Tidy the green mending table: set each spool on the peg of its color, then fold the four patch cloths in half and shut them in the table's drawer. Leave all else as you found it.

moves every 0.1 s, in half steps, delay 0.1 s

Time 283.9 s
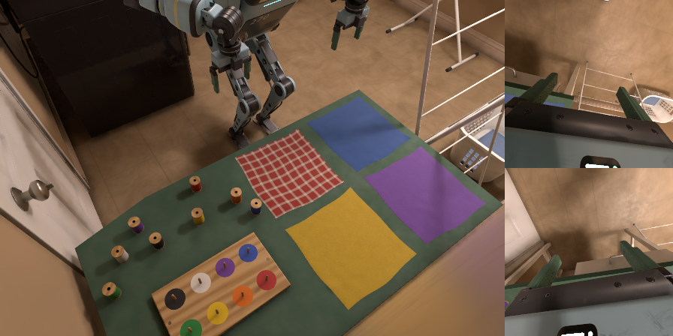C554 R482683467500600500582500558110e414625504 L587684526500600500581500559110e630641588

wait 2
R500502500 L500502500
Re500494500 Le500496500
Re502488499 Le501492502
Re500484497 Le500490503
Re500482497 Le500490503
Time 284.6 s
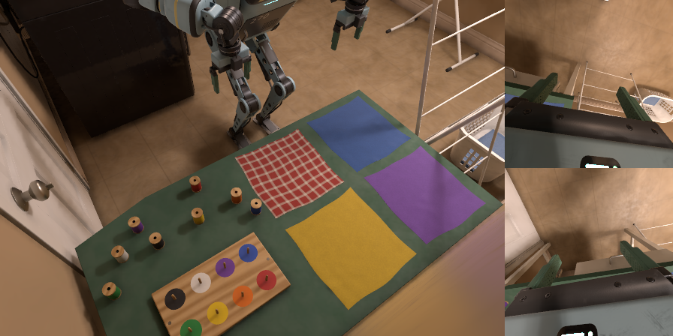C554 R482683467500600500582500558110e414624504 L587684526500600500581500559110e630640588

R500502500e500480497 Le500486503
Re500478497 L500502500e500486503
Re502476496 Le500484503
Re502474496 Le500482503
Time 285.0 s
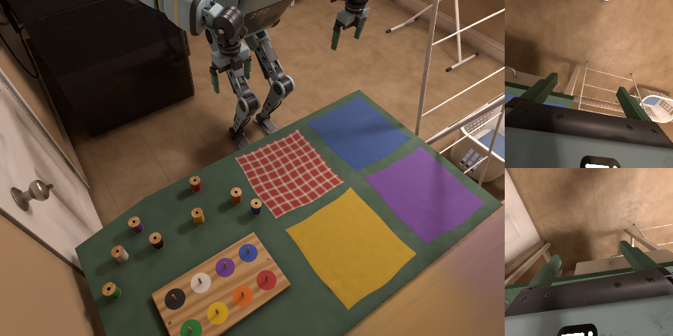C554 R482683467500600500582500558110e414619503 L587684526500600500581500559110e630637589

Re502472496 Le500480503
Re504470495 L500502500e500480503
Re505468496 Le500478503
Re505470496 Le498480501
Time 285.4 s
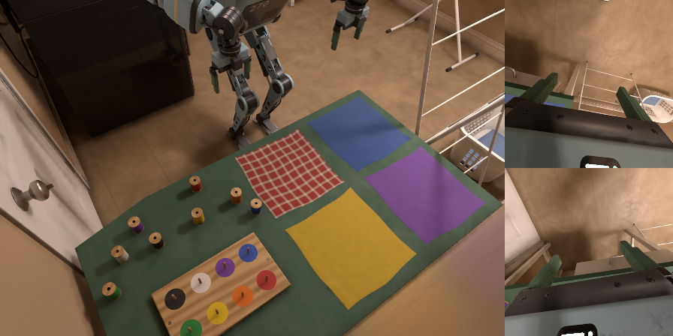C554 R482683467500600500582500558110e415613502 L587684526500600500581500559110e630633589

R500502503e504472495 Le498482501
Re505468494 Le498478501
Re508464494 Le497476502
Re510466493 Le497478502
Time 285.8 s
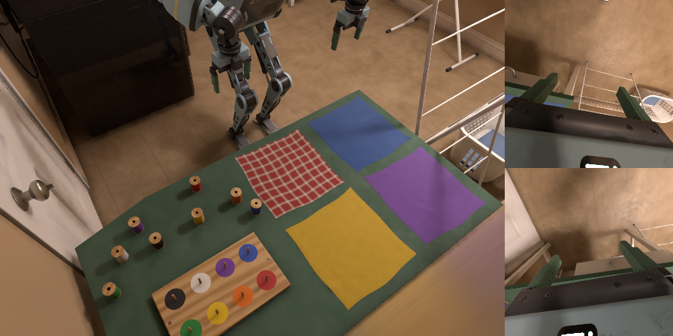C554 R482683467500600500582500558110e416606501 L587684526500600500581500559110e629628590

Re510466493 Le496478501
Re510466493 Le494476502
Re512464493 Le494474502
R500498500e512464493 Le492474503
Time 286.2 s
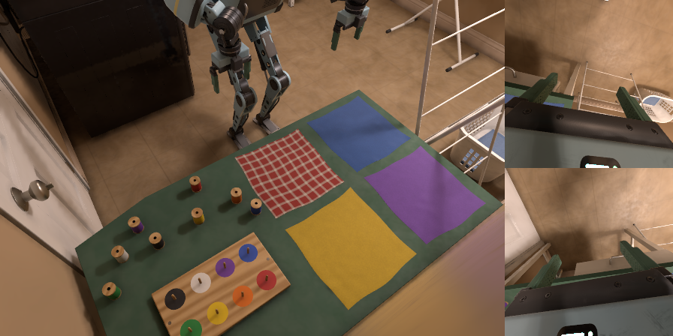C554 R482683467500600500582500558110e419599500 L587684526500600500581500559110e628623590

Re515464494 Le491474502
Re515466494 Le490474503
R498500501e515466494 L500500500e490474503
Re514470495 Le490476503
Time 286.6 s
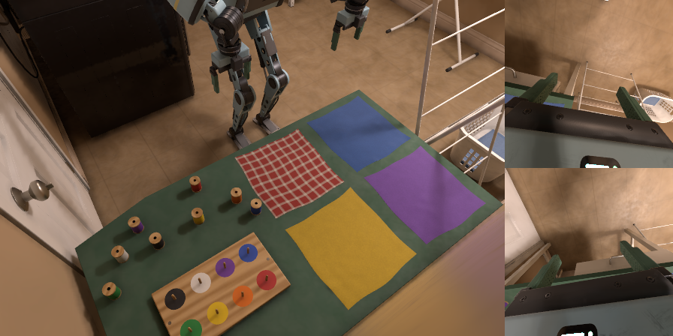C554 R482683467500600500582501558110e422591498 L587684526500600500581500559110e627617591

Re512478496 Le490482503
R500498500e510484497 L500500500
Re507486500 Le494488502
L500498500
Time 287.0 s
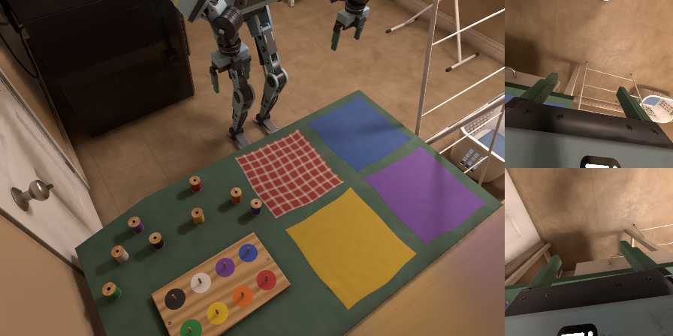C554 R482683467500600500582500558110e425586497 L587684526500600500581500559110e624613591

L502494499
hold
hold
hold
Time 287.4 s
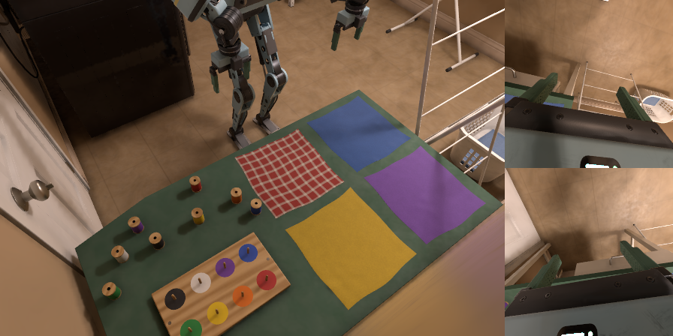C554 R482683467500600500582500558110e425585497 L587684526500600500581500559110e624613591

hold
hold
B501498500
B502495500
B504492500
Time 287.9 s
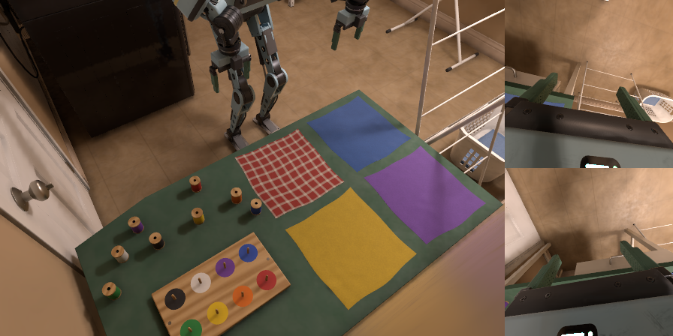C554 R482683467500600499582501558110e425585497 L587684526500600500581500559110e624612591

R499500498 B506488500
B508485499
B509482499
B511479499
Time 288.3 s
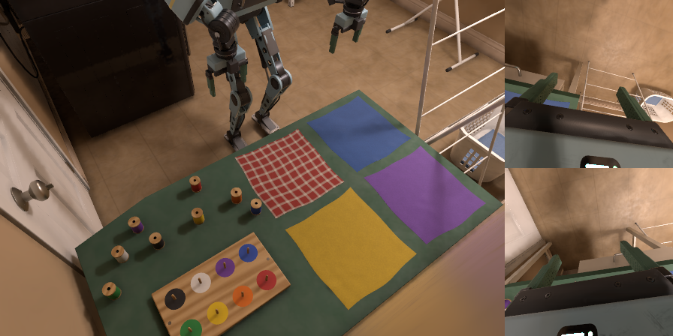C554 R479683461500600499582501557110e422585492 L584684520500600500581500559110e621612586

B512476500
B513473499
B514471499
B516468499
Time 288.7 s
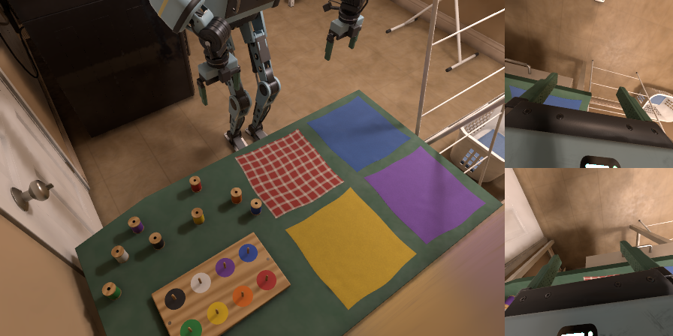C554 R473683450500600499582501557110e417585482 L578684509500600500581500558110e616612576

B517466499
B518465499
B518464499
B519462499
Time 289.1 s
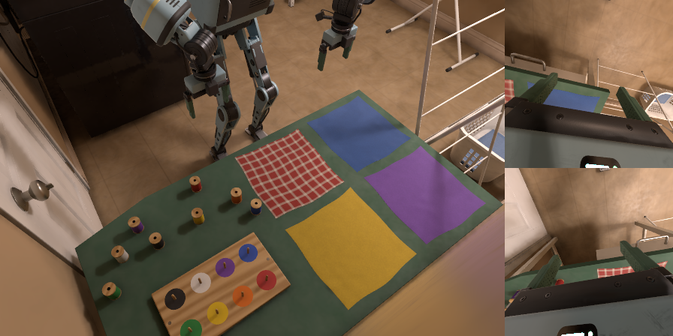C554 R465683436500600500582500557110e409585468 L570684494500600500581500558110e608612561

B519461499
B519461499
B519461499
B520460498
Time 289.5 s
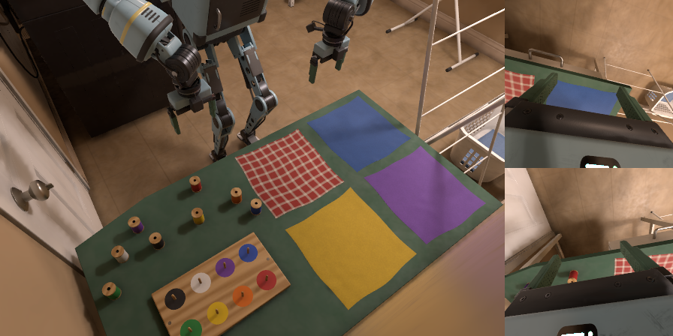C554 R455683419500600500582500557110e400585452 L561684478500600500582500558110e599612545

B520461498
B519462499
B518463499
B518464499
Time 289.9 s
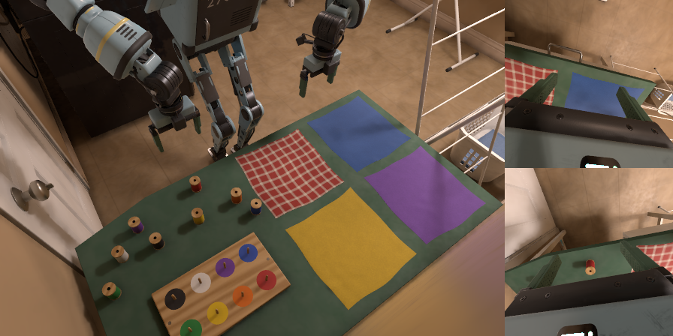C554 R445683403500600500583500556110e390585436 L551684460500600500582500558110e590612527

B517466499
B516468499
B515469499
B514471499
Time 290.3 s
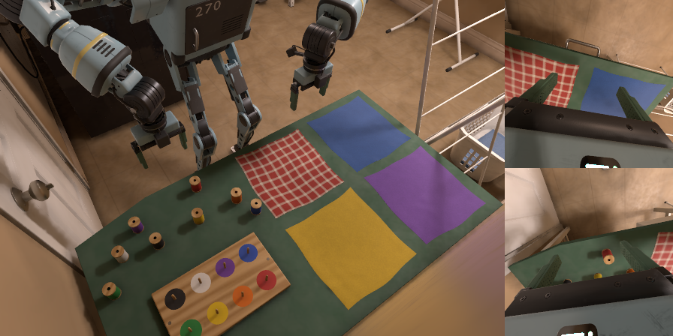C554 R437683389500600500583500556110e382585422 L543684446500600500582500557110e582612512

B513474499
B512477499
B510480500
B508484500
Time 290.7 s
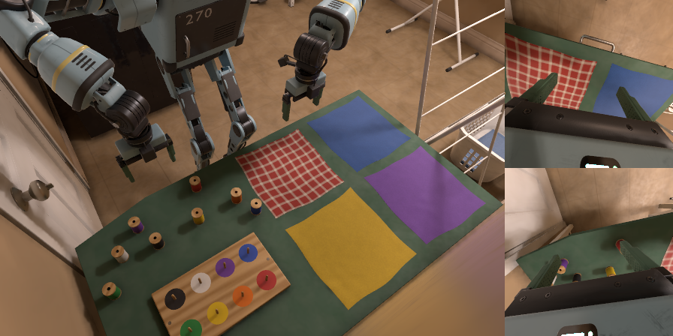C554 R431683378500600500583500556110e375585411 L537684435500600500582500557110e576612501

B507487500
B506489499
B504493500
B502497500
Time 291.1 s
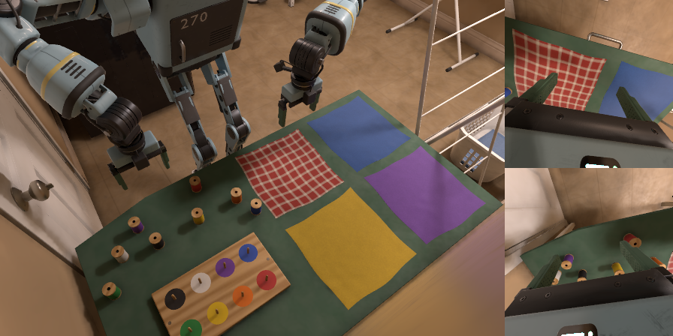C554 R428683373500600500583500556110e372585405 L534684429500600500582500557110e573612495

B504499500
B514499500
B529498500
B543496500
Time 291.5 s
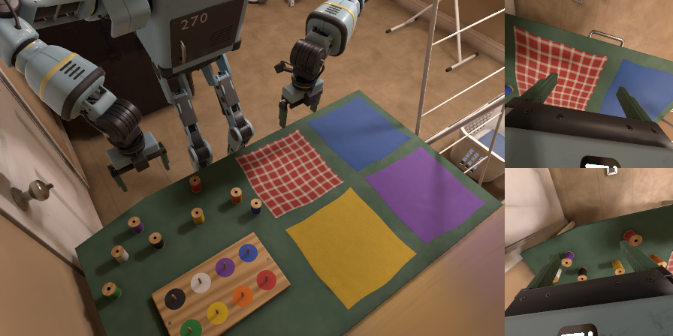C554 R429682370500600499583501556110e373585402 L535683427500600500582500557110e573612492

B552495500
B558495500
B561496500
B559496500
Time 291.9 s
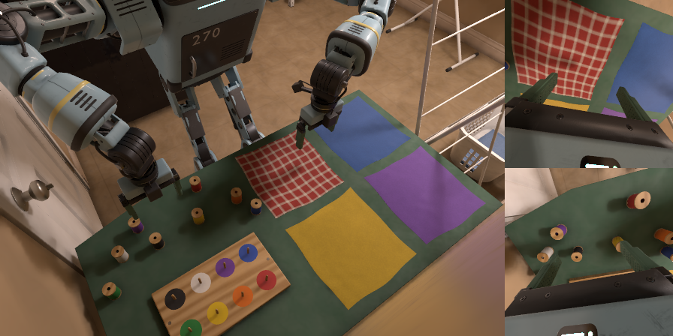C554 R441683349500600499583500556110e383585383 L547684406500600500582500557110e584612473

B553496500
B544497500
B531498500
B517498500
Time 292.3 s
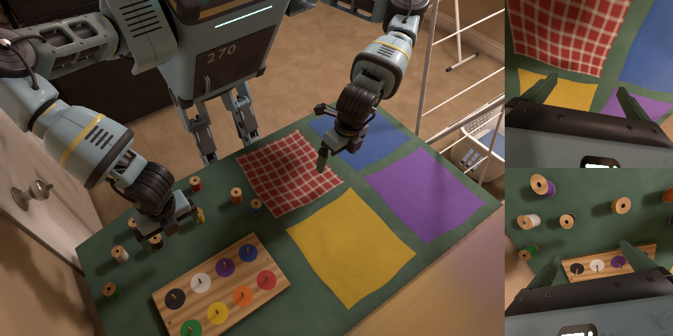C554 R453683329500600500583500556110e395585363 L559684386500600501582500557110e596612453

hold
hold
hold
hold
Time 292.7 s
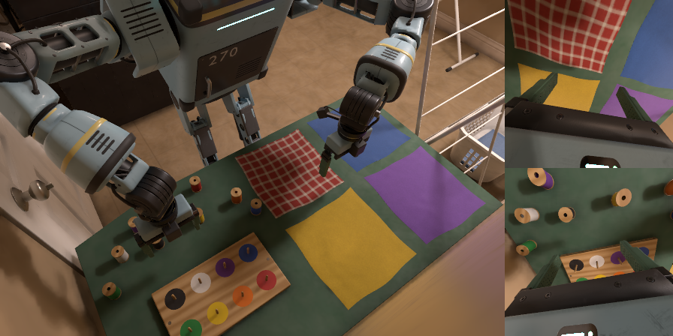C554 R453682328500600499583500556110e397585359 L559683385500600500582500557110e598612449

hold
hold
hold
hold
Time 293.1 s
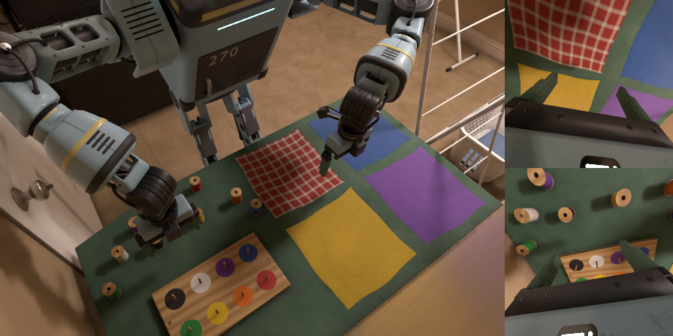C554 R453683328500600500583500556110e397585359 L559684385500600500582500557110e598612450

hold
R497500500
R492498499500502500500
R483494498498506501500
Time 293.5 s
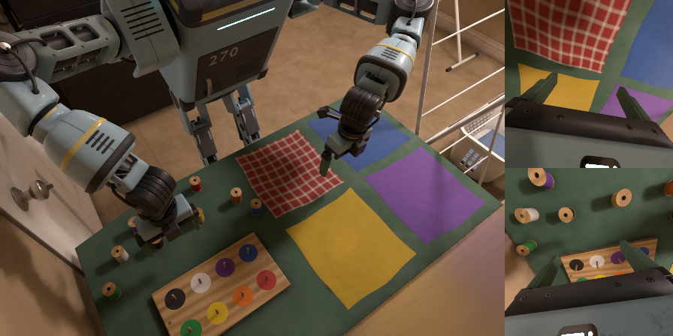C554 R453682328500600499583500556110e397585359 L560684385500600500582500557110e598612449

R478494497498508501500
R470492497501510502500
R465492497501512502500
R462492499498512501500
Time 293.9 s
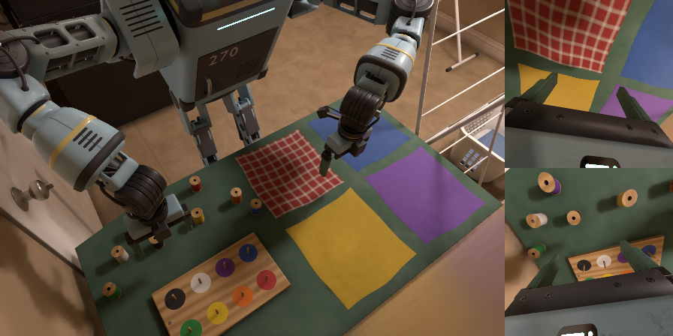C554 R447681327499600499586501550110e393585361 L559684385500600500582500557110e598612449

R458492501500514503500
R455492504501516502500
R455496507503518500500
R456500511502518499500
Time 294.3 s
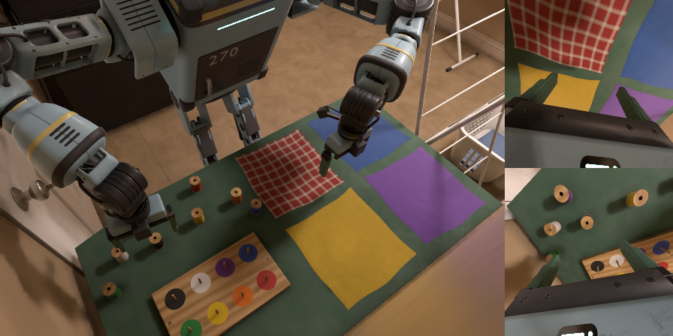C554 R438679328498600500592502540110e385587366 L560684385500600500582500557110e598612449

R459502516504518499500
R463506521506518498500
R468510524506518498500
R476514528508516497500e461542525
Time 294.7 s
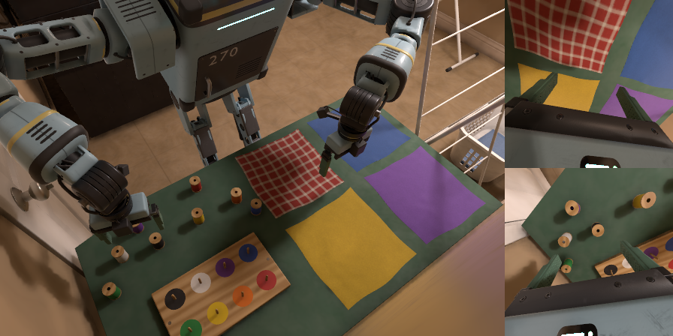C554 R429680331500600503596499527110e375592371 L559684385500600500582500557110e598612449

R487516532509514496500e464550522
R497520535511514494500e470558517
R507522535511512494500e478560514
R519524538511508494500e486566511
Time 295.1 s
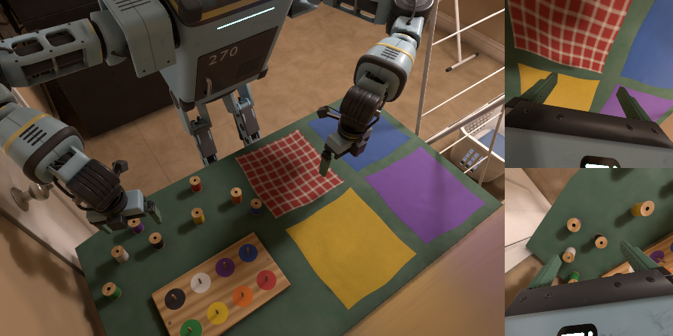C554 R427684338504599510599494516110e367602376 L559683385500600500582500557110e598612449

R530526540510504493500e491570504
R540520540510502493500e496570505
R547518539510500493500e508570497
R559514538510496493500e519570488
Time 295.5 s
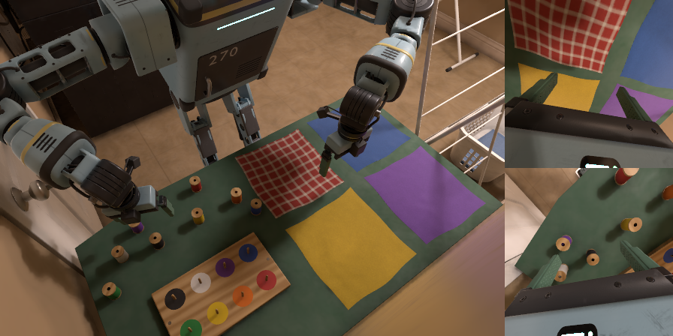C554 R434689347510598517599488512110e365616378 L559684385500600500582500557110e598612449

R567506535508492494500e527564482
R569506538506490495500e536564478
R572502536505488496500e539552473
R573494533502486496500e547546469
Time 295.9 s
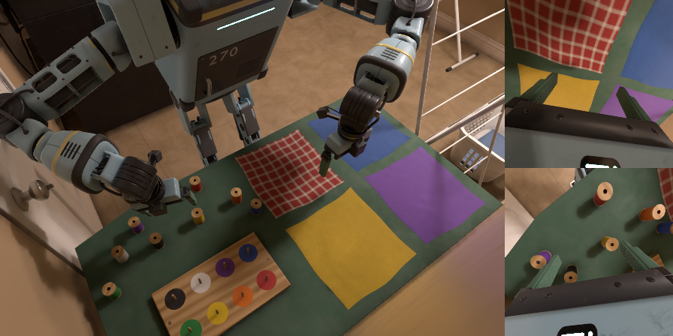C554 R448691355513597523597483517110e370631374 L559684385500600500582500557110e598612449

R571488531499484498500e551540469
R569486531497484500500e556532468
R565482526494482499500e557522466
R561482527493482500500e557518466
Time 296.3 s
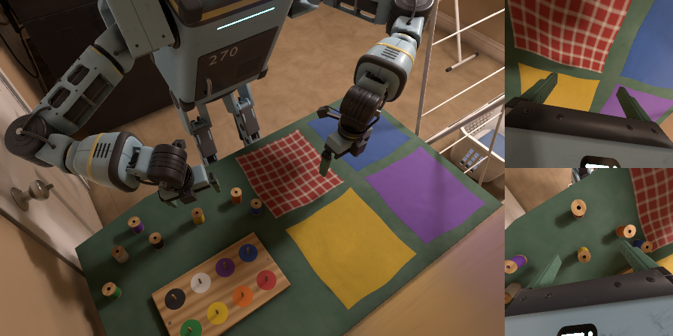C554 R464688361511597523594483529110e381639368 L559683385500600500582500557110e598612449

R555478523491482502500e559510468
R551476521490484503500e560504470
R546476521490484503500e558498471
R540478517490484503500e552494473
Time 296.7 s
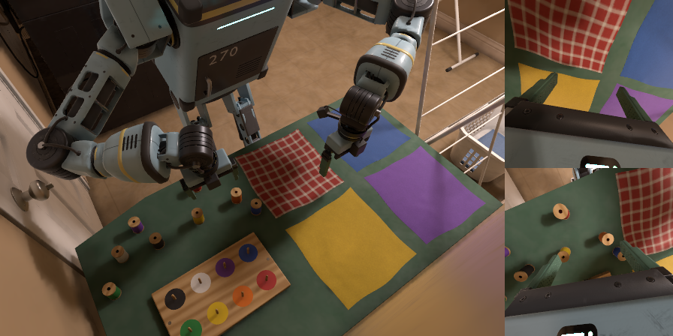C554 R475683366506598517590487542110e394642361 L559683385500600500582500557110e598612449

R535476513487486502500e549490475
R530478513487488502500e547488479
R526482511488488504500e542488483
R522482509490490503500e536486485
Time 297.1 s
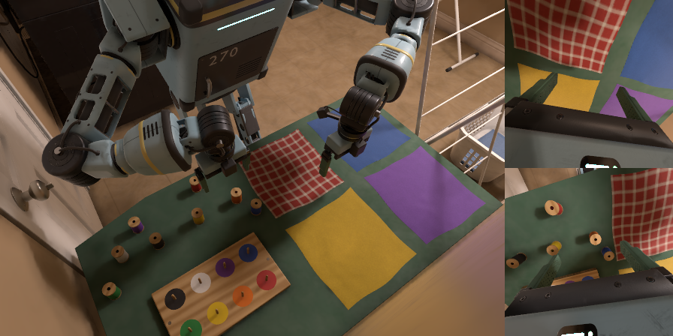C554 R483679369502600509585493552110e405640355 L559684385500600500582500557110e598612449

R519484508491492502500e530486487
R515488506491494502500e526490491
R511490504493494500500e520490493
R507494502496496501500
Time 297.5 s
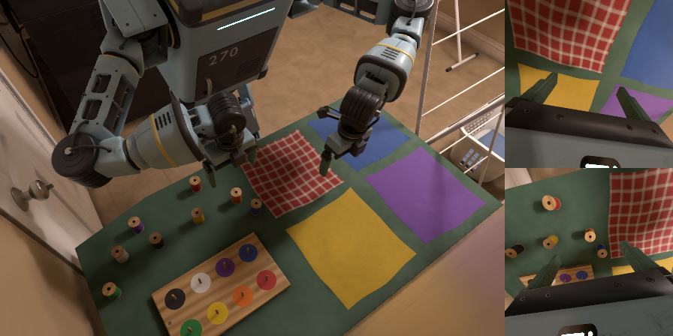C554 R487675371500600502582499557110e413637352 L559683385500600500582500557110e598612449

hold
R503498500
hold
R500500500
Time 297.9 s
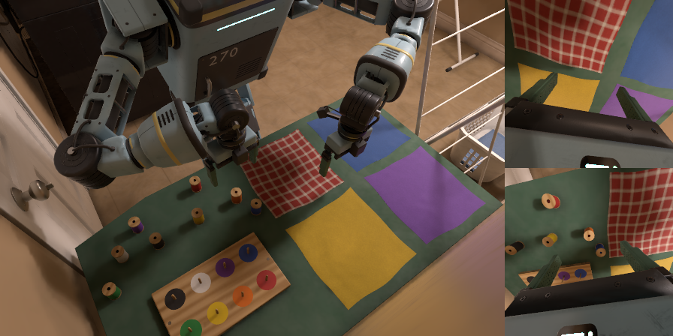C554 R487675371500600500581500558110e414636352 L559684385500600500582500557110e598612449

hold
R500502500500500500492
R500512500
R500526497500500500475
R502542496
R502556496500500500481
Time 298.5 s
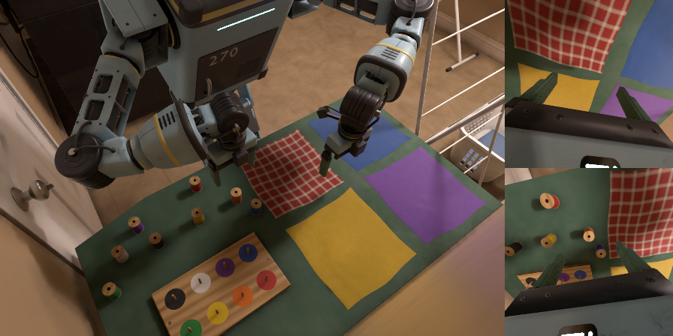C554 R487678371500600501581500558088e414638352 L559684385500600500582500557110e598612449

R502564496
R502562496499500498489
R502550496
R502536496
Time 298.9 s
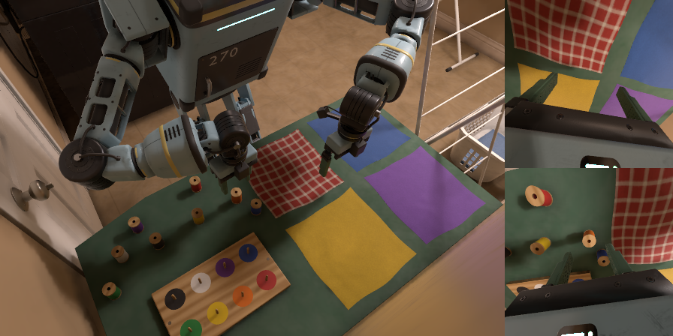C554 R488691370500600500581500558060e413643354 L559684385500600500582500557110e598612449

R502520499
hold
R500500500
hold
